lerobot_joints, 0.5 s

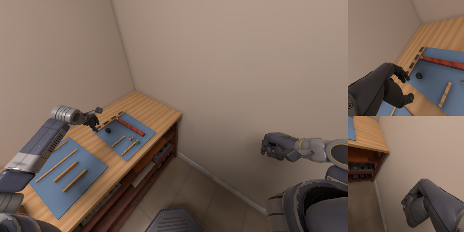R joints 106 42 -52 129 65 -105 -7, 305 -390 261, -1 0 -100, 100 1 -1, 0, tips 21 44 80, 17 48 124, 6 44 75, -10 40 66, -22 38 59. L joints 64 64 -75 81 42 -68 34, 581 407 172, 0 0 -100, -94 -34 0, 35, tips 15 -22 124, 23 -71 125, 6 -72 125, -10 -40 66, -21 -39 60. Torso joints 688. Base. Camera 116 -7 701, 69 -6 -72, -9 -100 0
{"right_j1.pos": 106.4, "right_j2.pos": 42.1, "right_j3.pos": -52.2, "right_j4.pos": 128.7, "right_j5.pos": 65.3, "right_j6.pos": -105.3, "right_j7.pos": -7.0, "right_grip.pos": 0, "right_thumb_x.pos": 21.0, "right_thumb_y.pos": 44.3, "right_thumb_z.pos": 80.4, "right_index_x.pos": 17.2, "right_index_y.pos": 47.8, "right_index_z.pos": 124.5, "right_middle_x.pos": 6.0, "right_middle_y.pos": 43.6, "right_middle_z.pos": 74.6, "right_ring_x.pos": -10.1, "right_ring_y.pos": 40.5, "right_ring_z.pos": 66.3, "right_little_x.pos": -22.0, "right_little_y.pos": 38.5, "right_little_z.pos": 59.5, "left_j1.pos": 63.8, "left_j2.pos": 64.2, "left_j3.pos": -75.1, "left_j4.pos": 81.3, "left_j5.pos": 41.8, "left_j6.pos": -68.0, "left_j7.pos": 34.1, "left_grip.pos": 36, "left_thumb_x.pos": 14.8, "left_thumb_y.pos": -21.7, "left_thumb_z.pos": 124.4, "left_index_x.pos": 23.4, "left_index_y.pos": -71.4, "left_index_z.pos": 125.4, "left_middle_x.pos": 6.3, "left_middle_y.pos": -71.8, "left_middle_z.pos": 125.3, "left_ring_x.pos": -9.8, "left_ring_y.pos": -40.0, "left_ring_z.pos": 65.8, "left_little_x.pos": -21.4, "left_little_y.pos": -38.7, "left_little_z.pos": 59.9, "t1.pos": 688.2, "forward.pos": 0.0, "left.pos": 0.0, "turn_left.pos": 0.0}

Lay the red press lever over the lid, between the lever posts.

{"right_j1.pos": 106.7, "right_j2.pos": 42.1, "right_j3.pos": -52.0, "right_j4.pos": 129.0, "right_j5.pos": 65.5, "right_j6.pos": -105.5, "right_j7.pos": -6.9, "right_grip.pos": 0, "right_thumb_x.pos": 21.0, "right_thumb_y.pos": 43.8, "right_thumb_z.pos": 80.5, "right_index_x.pos": 16.9, "right_index_y.pos": 47.5, "right_index_z.pos": 124.8, "right_middle_x.pos": 5.8, "right_middle_y.pos": 43.9, "right_middle_z.pos": 73.8, "right_ring_x.pos": -10.2, "right_ring_y.pos": 39.9, "right_ring_z.pos": 66.8, "right_little_x.pos": -22.0, "right_little_y.pos": 38.5, "right_little_z.pos": 59.4, "left_j1.pos": 64.3, "left_j2.pos": 64.0, "left_j3.pos": -75.1, "left_j4.pos": 81.7, "left_j5.pos": 41.8, "left_j6.pos": -68.0, "left_j7.pos": 34.0, "left_grip.pos": 37, "left_thumb_x.pos": 15.0, "left_thumb_y.pos": -22.4, "left_thumb_z.pos": 124.5, "left_index_x.pos": 23.3, "left_index_y.pos": -71.4, "left_index_z.pos": 125.3, "left_middle_x.pos": 6.3, "left_middle_y.pos": -71.9, "left_middle_z.pos": 125.2, "left_ring_x.pos": -9.8, "left_ring_y.pos": -39.9, "left_ring_z.pos": 65.7, "left_little_x.pos": -21.1, "left_little_y.pos": -38.6, "left_little_z.pos": 60.0, "t1.pos": 688.2, "forward.pos": 52.6, "left.pos": -73.5, "turn_left.pos": -11.9}
